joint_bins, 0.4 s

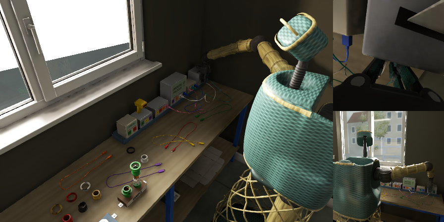R joints 104 47 36 60 -57 -60 -2, 859 -628 90, -1 -1 -100, 3 -100 1, 16. Torso joints 787. Camera -106 1064 1162, 51 -62 -59, -77 -64 1

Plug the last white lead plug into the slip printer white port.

128 128 128 128 128 128 128 68 128
